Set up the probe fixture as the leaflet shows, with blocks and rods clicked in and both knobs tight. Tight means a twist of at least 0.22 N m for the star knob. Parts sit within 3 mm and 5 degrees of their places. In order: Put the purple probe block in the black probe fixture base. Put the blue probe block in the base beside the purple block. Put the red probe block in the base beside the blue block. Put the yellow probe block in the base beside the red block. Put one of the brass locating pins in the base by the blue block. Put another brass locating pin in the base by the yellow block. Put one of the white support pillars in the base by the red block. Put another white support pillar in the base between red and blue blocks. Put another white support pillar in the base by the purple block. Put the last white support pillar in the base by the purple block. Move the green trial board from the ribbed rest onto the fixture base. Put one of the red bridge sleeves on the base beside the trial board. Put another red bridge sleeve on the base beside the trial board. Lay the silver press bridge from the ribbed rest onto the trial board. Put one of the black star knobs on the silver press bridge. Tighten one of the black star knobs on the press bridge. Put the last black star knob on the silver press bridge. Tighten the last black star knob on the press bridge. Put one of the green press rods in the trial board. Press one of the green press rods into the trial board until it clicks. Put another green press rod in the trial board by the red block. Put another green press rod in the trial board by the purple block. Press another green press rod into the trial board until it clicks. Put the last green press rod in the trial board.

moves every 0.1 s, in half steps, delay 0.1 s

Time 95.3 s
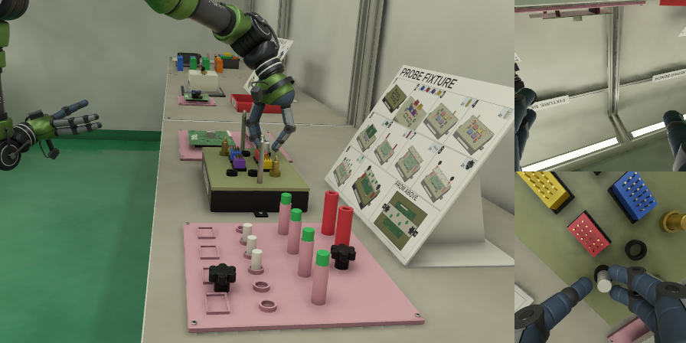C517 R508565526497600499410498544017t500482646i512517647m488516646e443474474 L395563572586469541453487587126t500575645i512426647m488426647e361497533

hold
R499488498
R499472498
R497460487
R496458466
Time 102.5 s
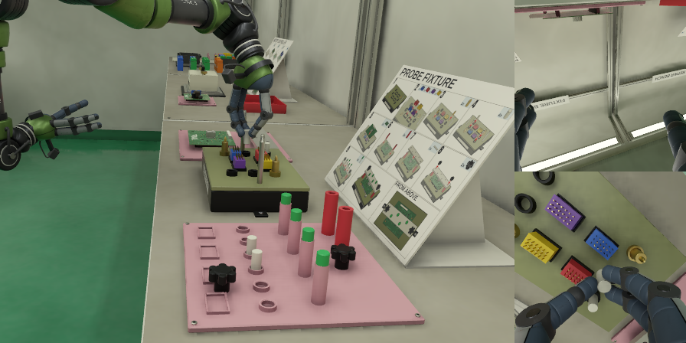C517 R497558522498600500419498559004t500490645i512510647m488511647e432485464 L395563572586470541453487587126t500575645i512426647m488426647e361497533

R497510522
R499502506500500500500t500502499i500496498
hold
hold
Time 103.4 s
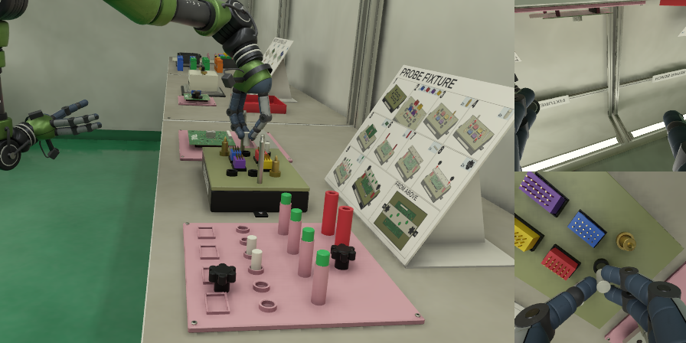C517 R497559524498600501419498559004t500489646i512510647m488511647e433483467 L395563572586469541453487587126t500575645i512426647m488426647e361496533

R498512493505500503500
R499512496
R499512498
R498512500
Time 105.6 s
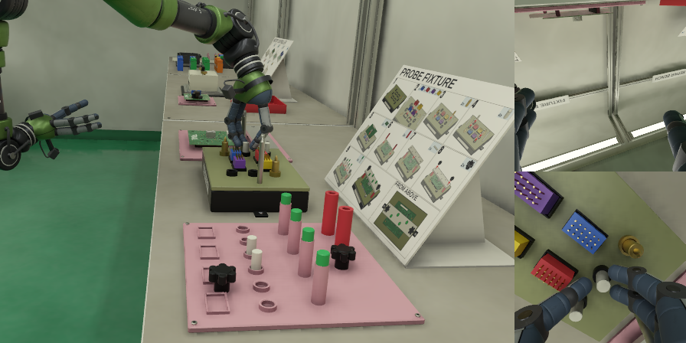C517 R497563524496600503419495559017t500483646i512517647m488517647e434483466 L395563572586469541453487587126t500575645i512426647m488426647e361496533

R500456457
R501456426
R501456402
R503452384498498500500
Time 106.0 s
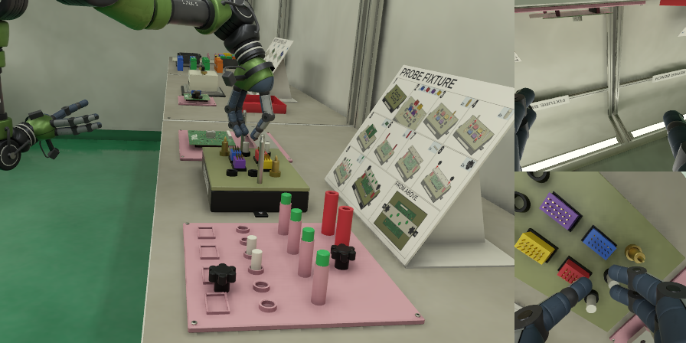C517 R497555514496600504419495559017t500483646i512517647m488517647e429489457 L395563572586469541453487587126t500575645i512426647m488426647e361496533

R503450375
R504448371498496500500
R502450371498496500500
R503458369498496500500
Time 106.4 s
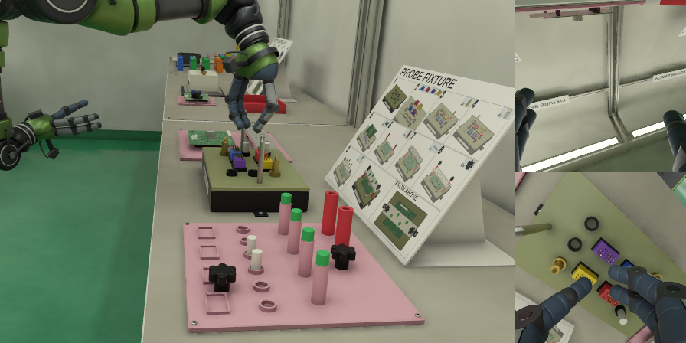C517 R498547493497600503418495557017t500483646i512517647m488517647e422495443 L395563572586469541453486587126t500575645i512426647m488426647e361496533

R502470371498496500500
R504496371
R504522371499496498500
R504542373499496498500
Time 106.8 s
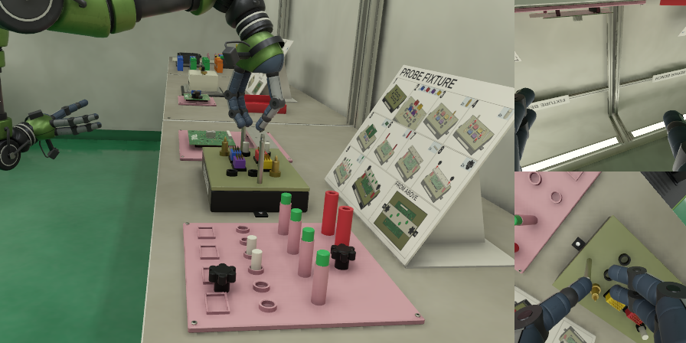C517 R499545471497600503417496555017t500483646i512517647m488517647e414498433 L395563572586469541453486587126t500575645i512426647m488426647e361496533

R502550373499496498500
R501554375
R503554375497496497500
R503556375
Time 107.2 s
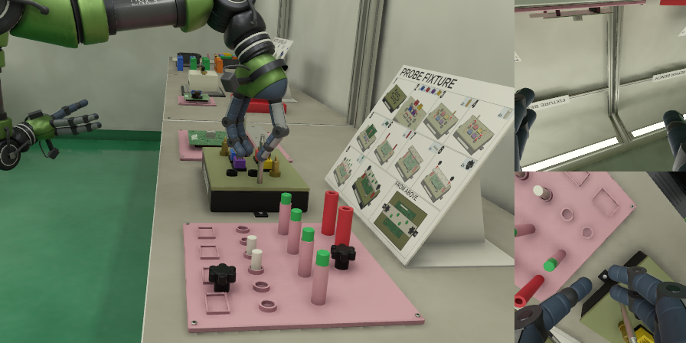C517 R500554449497600502416497553017t500483646i512517647m488517647e406499427 L395563572586469541453486587126t500575645i512426647m488426647e361496533

R503556377
R502554381499498498500
R502548389
R501538412
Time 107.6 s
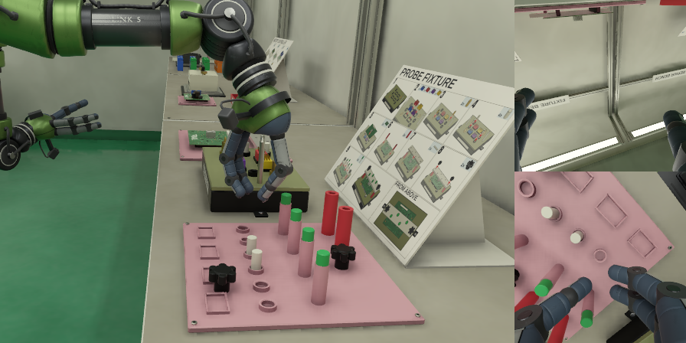C517 R501563429498600501415497552017t500483646i512517647m488517647e402499425 L395563572586469541453486587126t500575645i512426647m488426647e361496533

R501528436
R501516463
hold
hold
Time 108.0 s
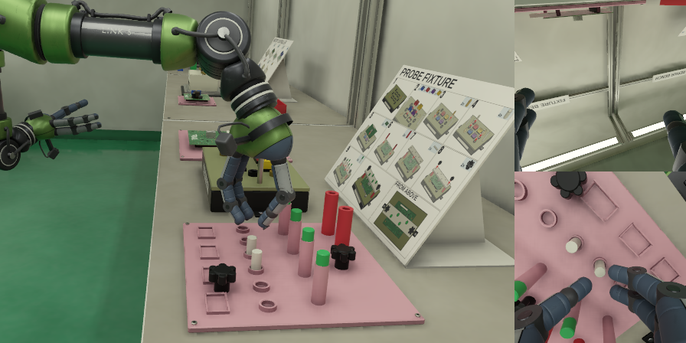C517 R501567420498600501415498552017t500483646i512517647m488517647e402499425 L395563572586469541453486587126t500575645i512426647m488426647e361496533

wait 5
R498500501
hold
R500500502500498500500
hold
hold
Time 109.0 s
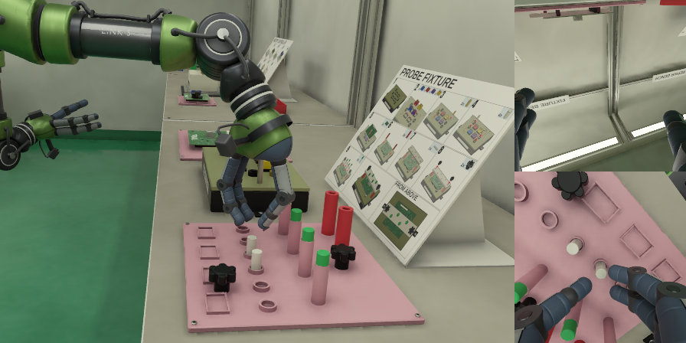C517 R501567421498600501414498552017t500483646i512517647m488517647e402499425 L395563572586469541453486587126t500575645i512426647m488426647e361496533

hold
R500508500
R500520498
R500530498
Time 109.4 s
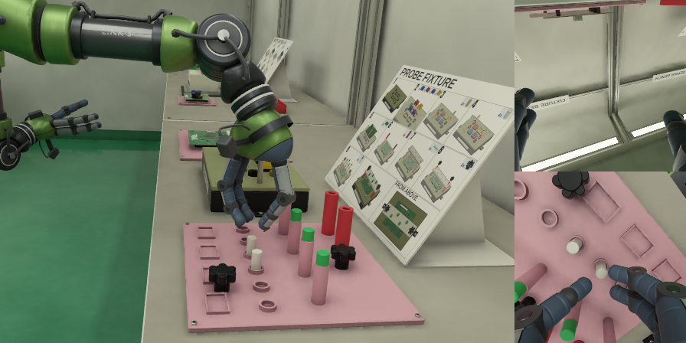C517 R502569421498600501414498551017t500483646i512517647m488517647e402499425 L395563572586469541453486587126t500575645i512426647m488426647e361496533

R500536500
R500532500
R500526500
R500514500
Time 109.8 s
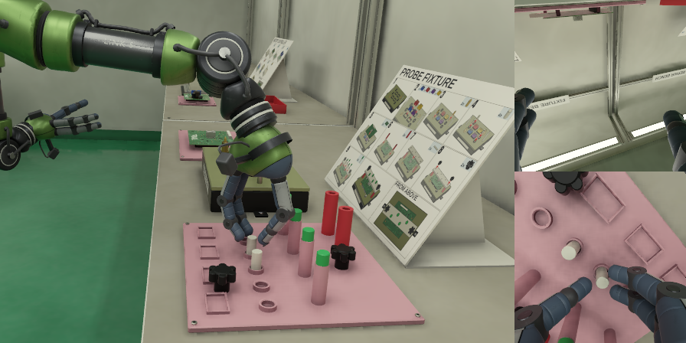C517 R502574421498600501414498551017t500483646i512517647m488517647e403499425 L395563572586469541453486587126t500575645i512426647m488426647e361496533

hold
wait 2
Rt500505500i500495500m500495500
hold
Rt500505500i500495500m500495500
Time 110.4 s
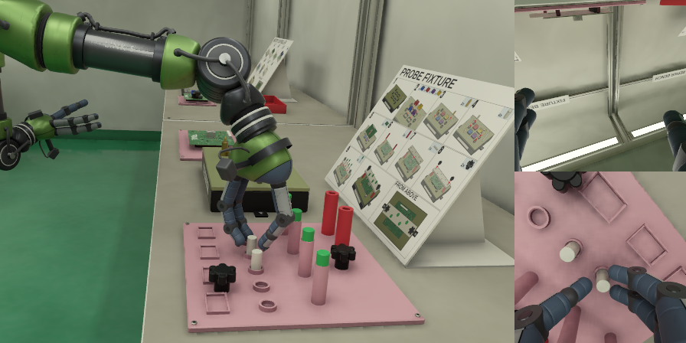C517 R502575421498600501414498551012t500485646i512515647m488515647e404499425 L395563572586469541453486587126t500575645i512426647m488426647e361496533

Rt500505500i500495500m500494500
Rt500505500i500495500m500495500
Rt500501500i500499500m500499500
Rt500504498i500498498m500498498
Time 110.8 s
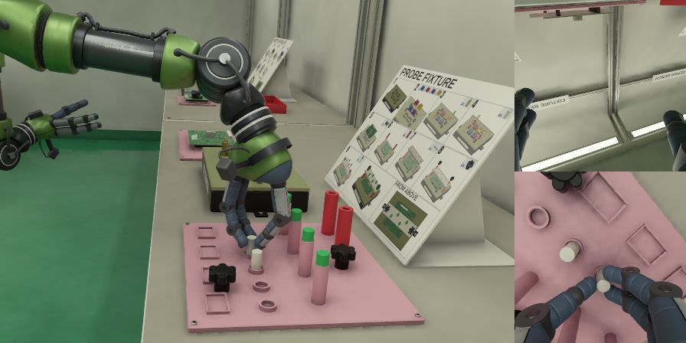C517 R502575421498600501414498551004t500489646i512511647m488510647e404499425 L395563572586469541453486587126t500575645i512426647m488426647e361496533

hold
R500492502t500505498i500496499m500496499
R499476504i500495499
R500462518500502500500
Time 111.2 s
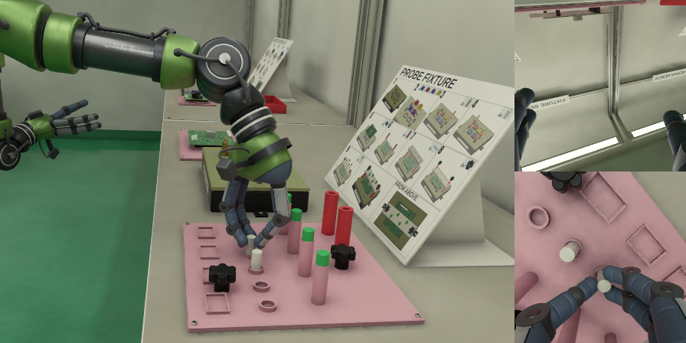C517 R502574421498600501414498551004t500490645i512511647m488511647e403499425 L395563572586469541453486587126t500575645i512426647m488426647e361496533

R500452543
R499444572500502500500
R499434597500502500500
R498428611500504500500
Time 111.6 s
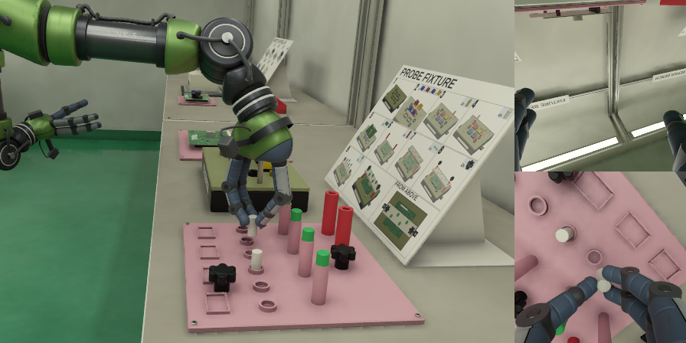C517 R502564431499600501415499552004t500490646i512511647m488510647e403499425 L395563572586469541453486587126t500575645i512426647m488426647e361496533

R499424617500506500500
R499424617
R500424619502506500500
R500424619502506500500
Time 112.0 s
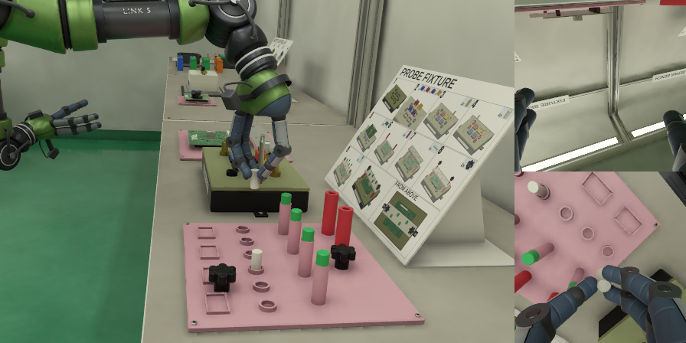C517 R502553448499600500416499555004t500490646i512511647m488510647e408499427 L395563572586469541453487587126t500575645i512426647m488426647e361496533

R500424619501506502500
R499434615
R499452609501504502500
R498486594500504500500
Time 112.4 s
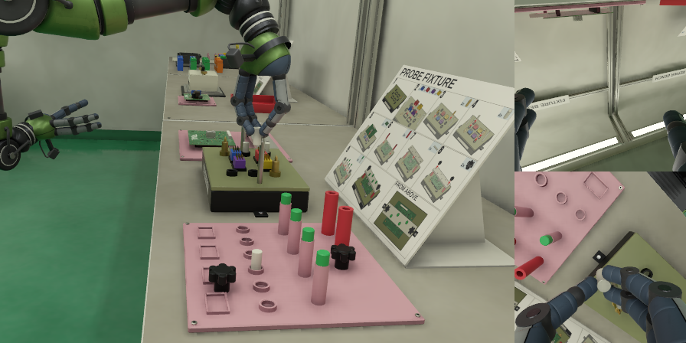C517 R502541469499600501418499557004t500490646i512511647m488510647e416498434 L395563572586469541453487587126t500575645i512426647m488426647e361496533

R499522580
R499558564500502500500
R499586549
R497592536
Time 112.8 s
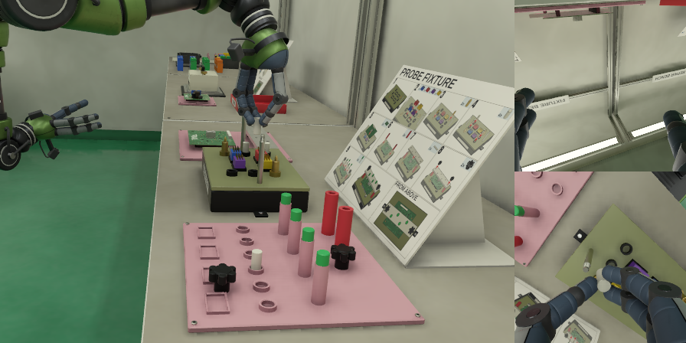C517 R502546482499600500419499559004t500490646i512511647m488510647e421496440 L395563572586469541453487587126t500575645i512426647m488426647e361496533

R498580526
R500552518
R498528510
hold
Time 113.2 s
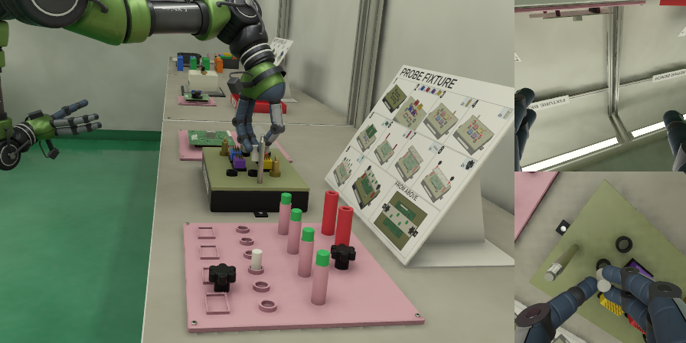C517 R502559487499600500419499559004t500490646i512511647m488510647e422495442 L395563572586469541453487587126t500575645i512426647m488426647e361496533

hold
R499498498
hold
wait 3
R499498498
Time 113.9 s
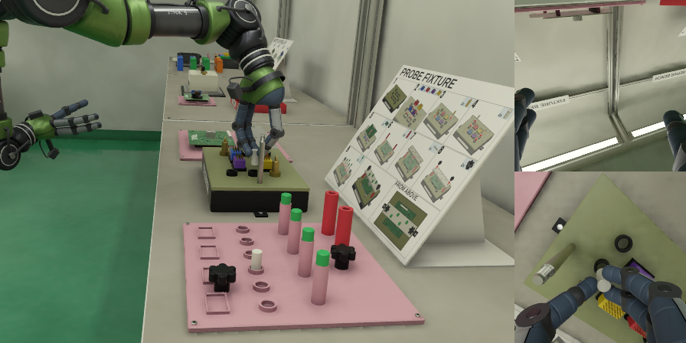C517 R502559487499600500419499559004t500490646i512511647m488510647e422495442 L395563572586469541453487587126t500575645i512426647m488426647e361496533

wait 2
R499502498502500500500
R499506498501500502500
R499510498503502505500
R499512498
R499512498503500503500m500496498
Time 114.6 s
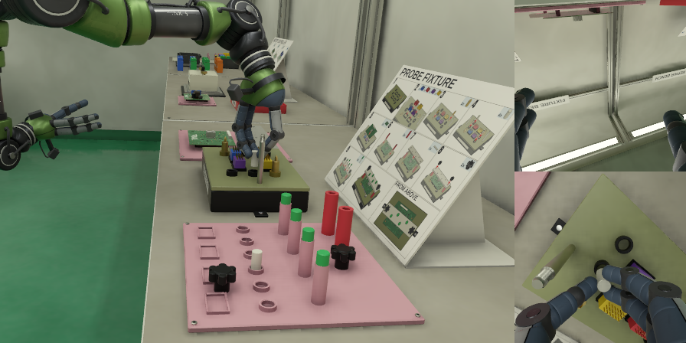C517 R502560487497600502419497559004t500490646i512511647m488510647e423495442 L395563572586469541453487587126t500575645i512426647m488426647e361496533

R499512498
R499512498
R499512498
R499512498
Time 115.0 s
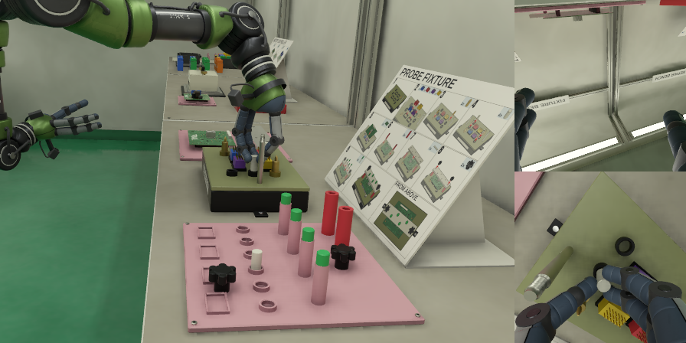C517 R502563487496600503419495559003t500490646i512511647m488510647e423495442 L395563572586469541453487587126t500575645i512426647m488426647e361496533

R498512500
R498510500
hold
hold
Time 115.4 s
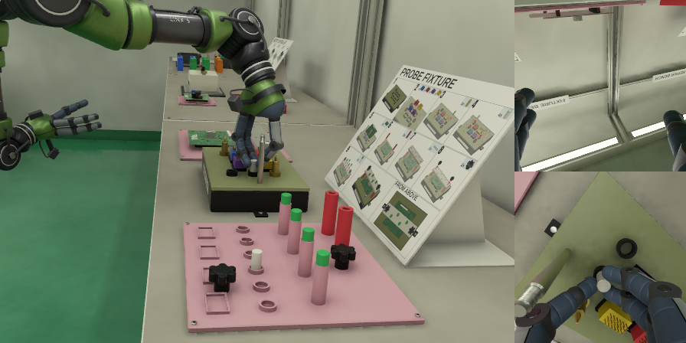C517 R502564487496600503419495559003t500490646i512510647m488509647e423495442 L395563572586469541453487587126t500575645i512426647m488426647e361496533

R499502498
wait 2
Rt500502499i500498499m500498499
Rt500499500i500499500m500499500
Rt500498500i500502500m500501500
Rt500497500i500503500m500503500
Rt500496500i500504500m500505500
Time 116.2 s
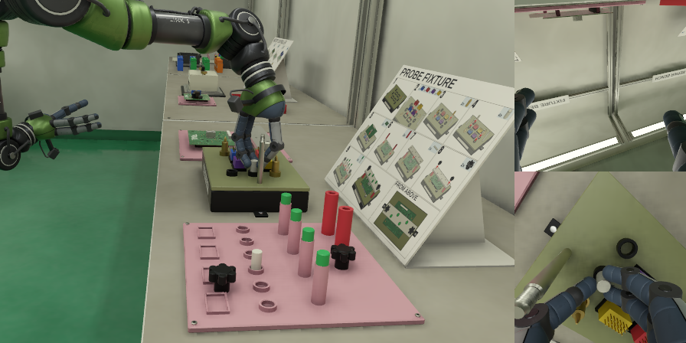C517 R502565487496600503419495559008t500487646i512513647m488511647e423495442 L395563572586469541453487587126t500575645i512426647m488426647e361496533

Rt500495500i500506500m500507500
Ri500504500m500505500
Ri500502500
hold
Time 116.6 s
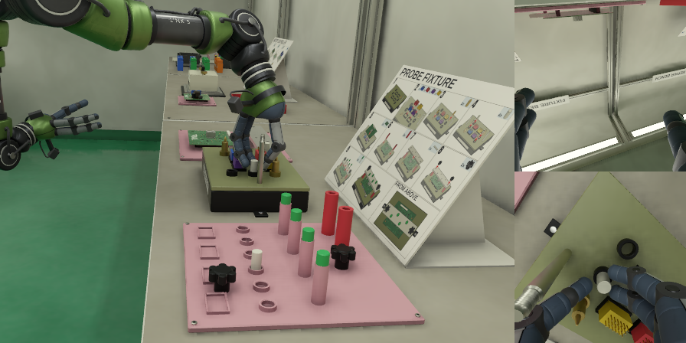C517 R502565487496600503419495559017t500483646i512517647m488517647e423495442 L395563572586469541453487587126t500575645i512426647m488426647e361496533

hold
R498490500
R498472500
R499448494
R500424484
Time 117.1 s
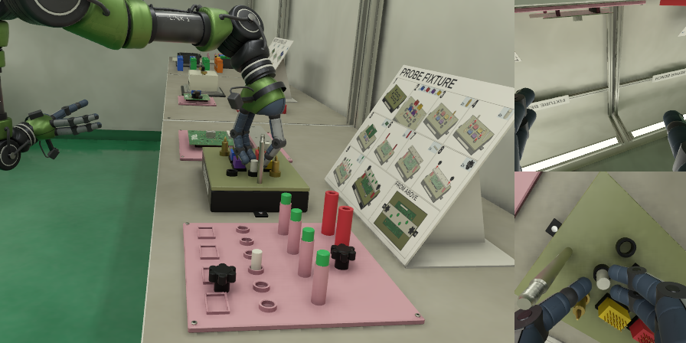C517 R502559487496600503419495559017t500483646i512517647m488517647e423495442 L395563572586469541453487587126t500575645i512426647m488426647e361496533

R498410473
R498408465500498502500
R499424452500496502500
R500446438498494500500
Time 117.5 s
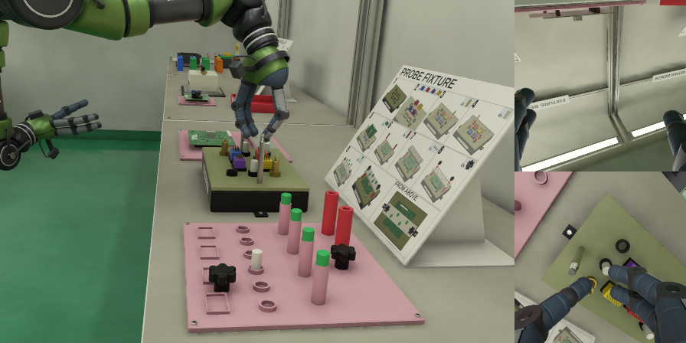C517 R502545480496600503419495558017t500483646i512517647m488517647e421496439 L395563572586469541453487587126t500575645i512426647m488426647e361496533

R499474418498494500500
R500502399498490500500
R501522385500488500500
R500536379500488498500
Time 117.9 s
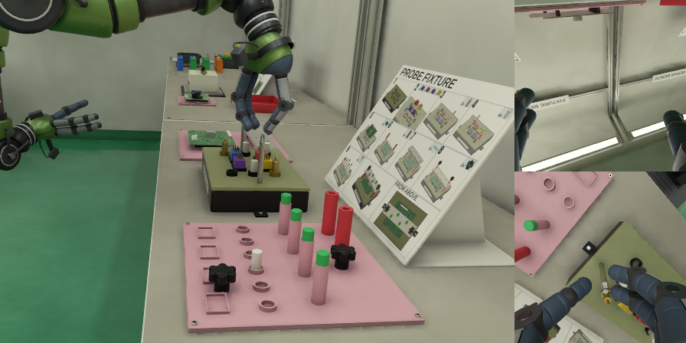C517 R502545466496600502416495554017t500482646i512517647m488517647e415498432 L395563572586469541453487587126t500575645i512426647m488426647e361496533

R501544377499486498500
R499548376499486498500
R499548376499486498500
R498548378499486498500
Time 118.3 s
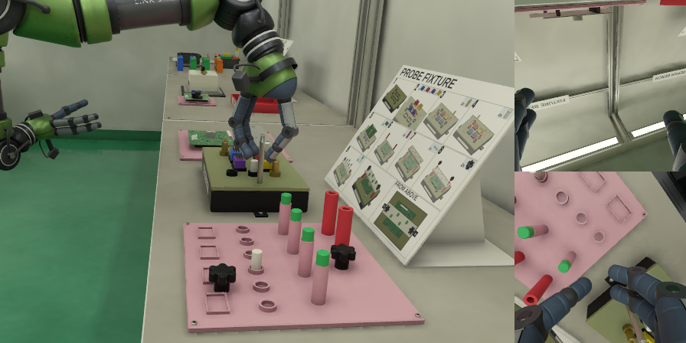C517 R503553442496600502411496546017t500482646i512517647m488517647e407499426 L395563572586469541453486587126t500575645i512426647m488426647e361496533

R500548379499486498500
R500548379499486498500
R500548381499488498500
R500544387499490496500
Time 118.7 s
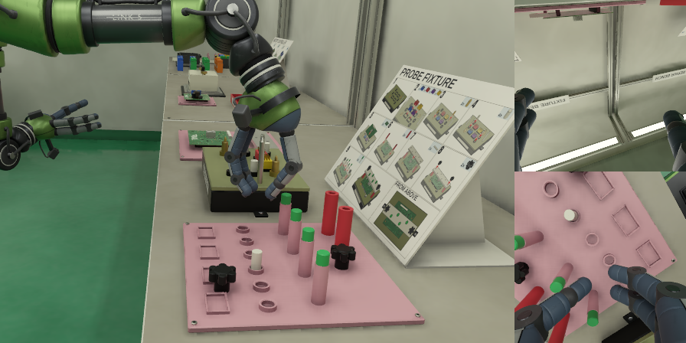C517 R503561424497600501408496539017t500482646i512517647m488517647e403499425 L395563572586469541453486587126t500575645i512426647m488426647e361496533

R501538403
R499528426499496498500
R499518452
R500508475498498500500
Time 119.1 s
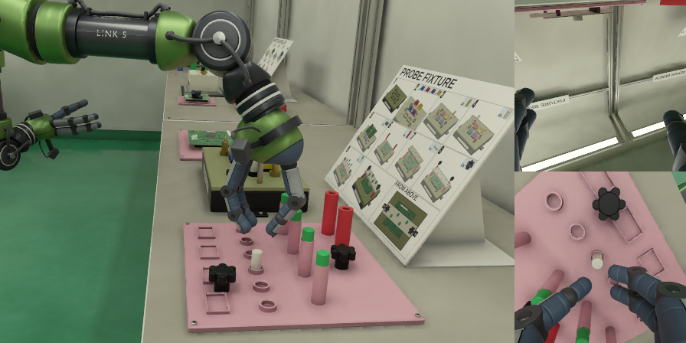C517 R503566410498600501407497536017t500482646i512517647m488517647e403499424 L395563572586469541453486587126t500575645i512426647m488426647e361496533

R500502492
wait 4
R500500502
hold
hold
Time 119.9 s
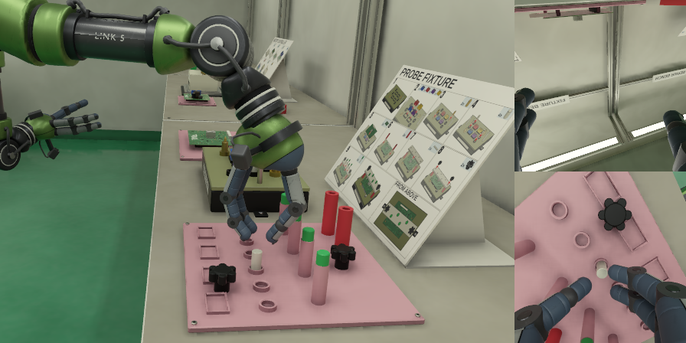C517 R504567409498600500407498536017t500482646i512517647m488517647e403499424 L395563572586469541453486587126t500575645i512426647m488426647e361496533

hold
R498510501
R500520502
R500530500500500498500
R500534500
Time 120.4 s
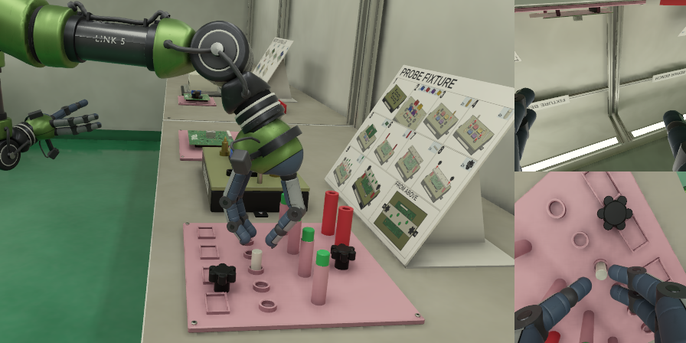C517 R504570410498600500407498536017t500482646i512517647m488517647e404499424 L395563572586469541453486587126t500575645i512426647m488426647e361496533

R498532500
R498524500
R498514500
hold
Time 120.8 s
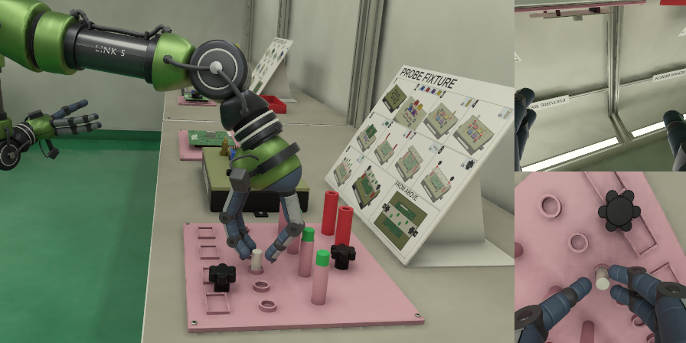C517 R504574410499600501407499536017t500482646i512517647m488517647e404499424 L395563572586469541453486587126t500575645i512426647m488426647e361496533

hold
hold
Rt500505500i500495500m500496500
Rm500495500
Rt500505500i500494500m500495500
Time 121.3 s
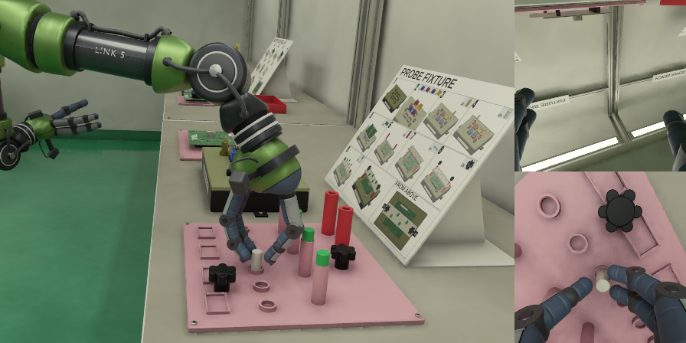C517 R504575410499600501407499536011t500486646i512514647m488514647e404499424 L395563572586469541453486587126t500575645i512426647m488426647e361496533

R500500500t500506500i500494500m500495500
Rt500506500i500494500m500495500
Rt500500499i500499500m500495500
Rt500503498i500497498m500498499
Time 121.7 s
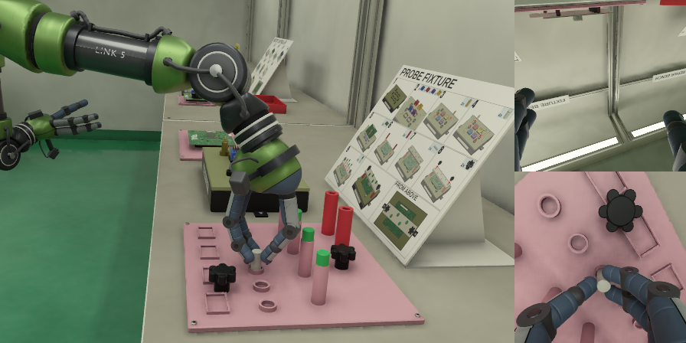C517 R504575410499600501407499536004t500489646i512510648m488511647e404499424 L395563572586469541453486587126t500575645i512426647m488426647e361496533

Rt500505498i500496498m500498498
R498498501
R497486503m500498499
R498472510m500497499
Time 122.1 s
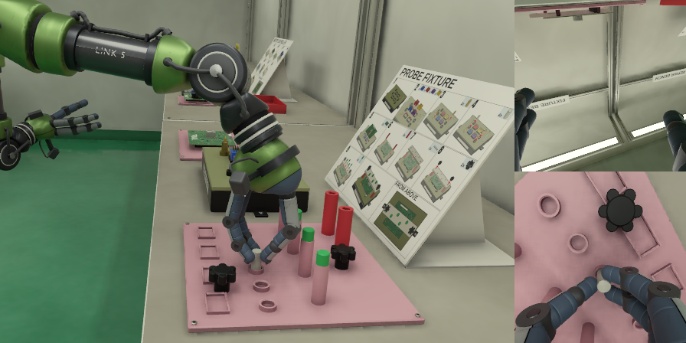C517 R504574410499600501407499536004t500490646i512510647m488511647e404499424 L395563572586469541453486587126t500575645i512426647m488426647e361496533

R494464532
R490464557
R485462587
R483460607
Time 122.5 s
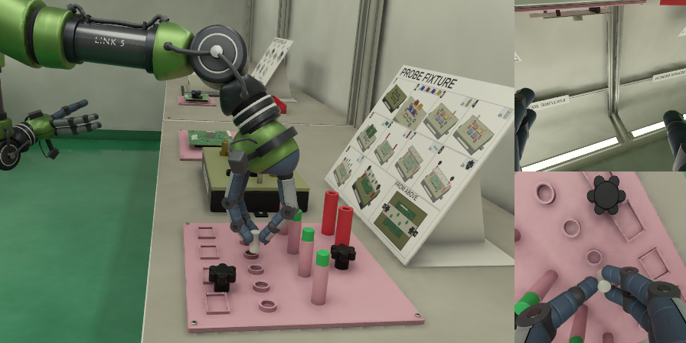C517 R502568418499600500407499536004t500490646i512510647m488511647e401499425 L395563572586469541453486587126t500575645i512426647m488426647e361496533

R480458619
R479458622
R478458624
R480458625
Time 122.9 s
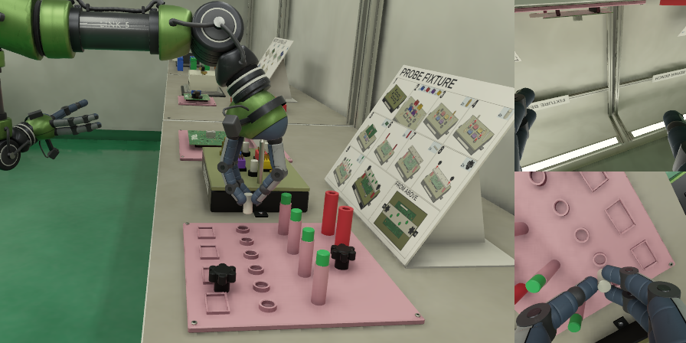C517 R499561439499600500407499536004t500490646i512510647m488511647e399499424 L395563572586469541453487587126t500575645i512426647m488426647e361496533

R480458625501500502500
R481458623
R481456623
R479458622
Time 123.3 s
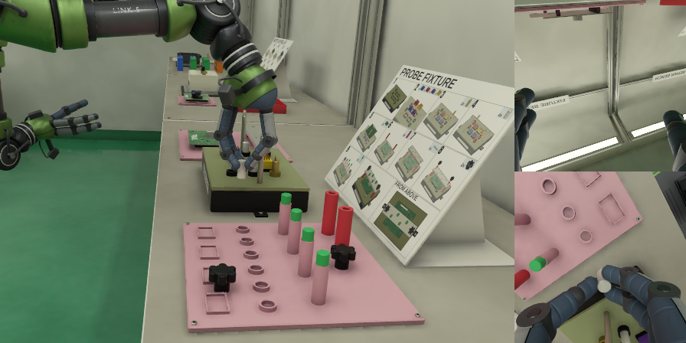C517 R495554460499600500407499536004t500490646i512510647m488511647e404499426 L395563572586469541453487587126t500575645i512426647m488426647e361496533

R480468617
R481486604
R485514587
R488536569
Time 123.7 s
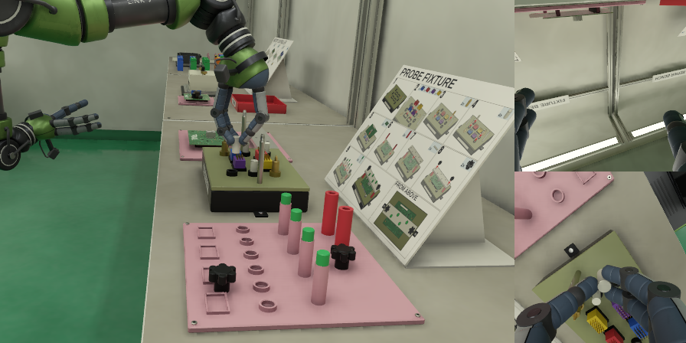C517 R492552480498600500407498536004t500490646i512510647m488511647e409499431 L395563572586469541453487587126t500575645i512426647m488426647e361496533

R490546549
R494542535
R495528519
hold
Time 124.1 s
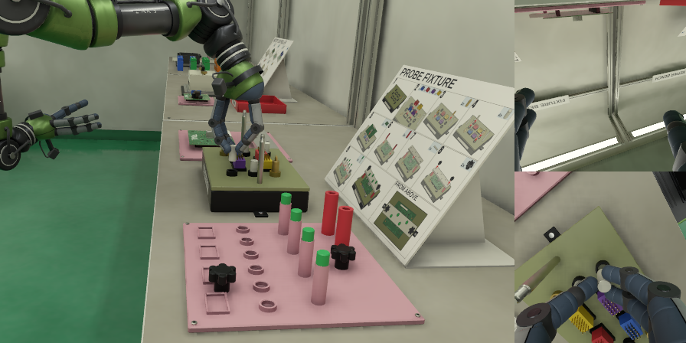C517 R491558486498600500407498536004t500490646i512510647m488511647e412498434 L395563572586469541453487587126t500575645i512426647m488426647e361496533

hold
hold
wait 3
R501500496
hold
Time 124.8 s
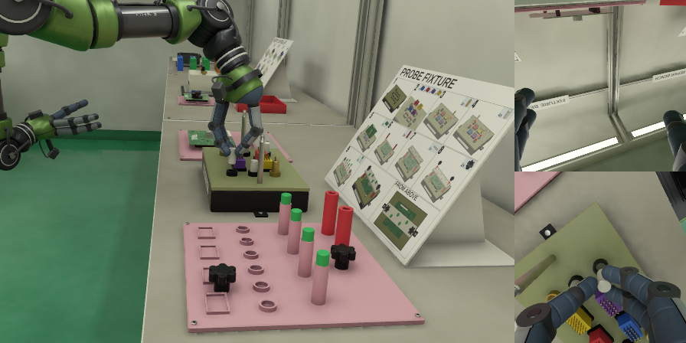C517 R491559486498600501407498536004t500490646i512510647m488511647e412498434 L395563572586469541453487587126t500575645i512426647m488426647e361496533

hold
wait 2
R498500500
R498504500
R499510498500500502500
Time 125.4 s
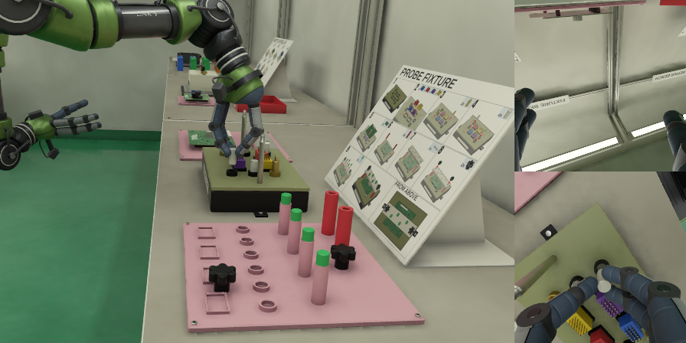C517 R491559486498600501407498536004t500490646i512510647m488511647e412498434 L395563572586469541453487587126t500575645i512426647m488426647e361496533

R500512498
R500512498500500502500
R500514498
R499514498
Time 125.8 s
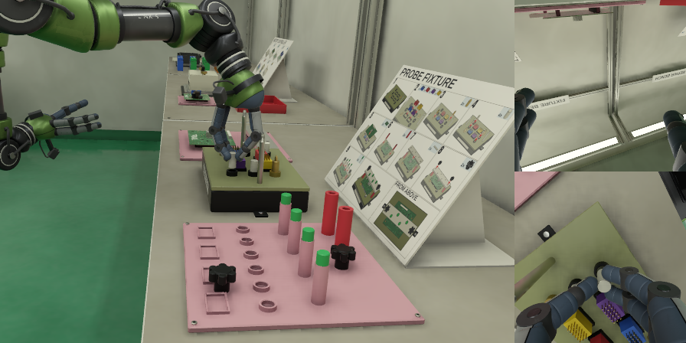C517 R491561486497600500407497536004t500490646i512510647m488511647e413498435 L395563572586469541453487587126t500575645i512426647m488426647e361496533

R498514500
R498512500
R498512500
R499510498
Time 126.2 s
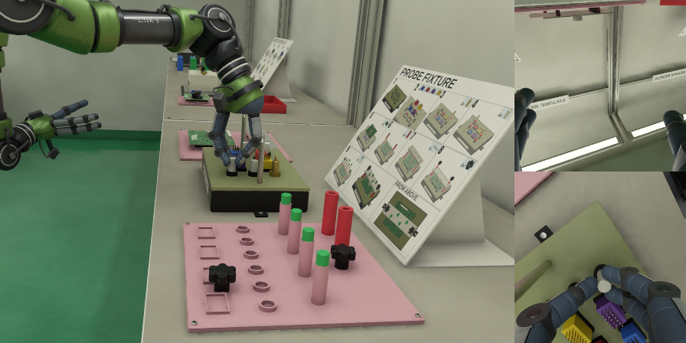C517 R491564486497600500407497536004t500490646i512510647m488511647e413498435 L395563572586469541453487587126t500575645i512426647m488426647e361496533

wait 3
Rt500502499i500498499m500498499
Rt500499500i500500501m500499500
Rt500498500i500502500m500502500
Rt500497500i500503500m500503500
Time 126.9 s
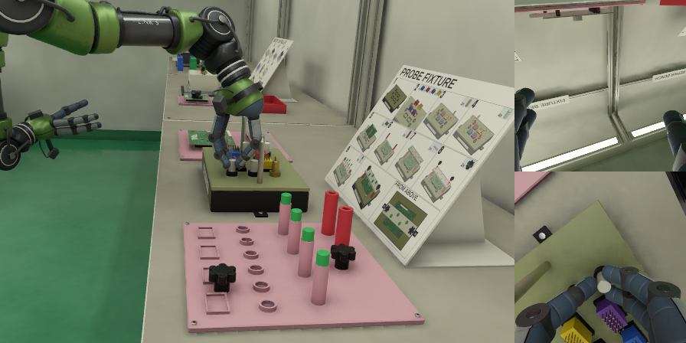C517 R491564485497600500407497536005t500489646i512511648m488512647e413498435 L395563572586469541453487587126t500575645i512426647m488426647e361496533

R500500500t500496500i500504500m500505500
Rt500492500i500509500m500508500
Rt500487500i500513499m500513500
Rm500509500
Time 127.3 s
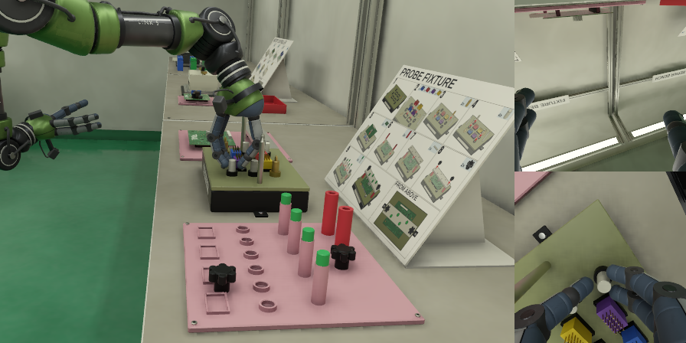C517 R491565486497600500407497536022t500480646i512519647m488520647e413498435 L395563572586469541453487587126t500575645i512426647m488426647e361496533

hold
Rm500502500
hold
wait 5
R499490498
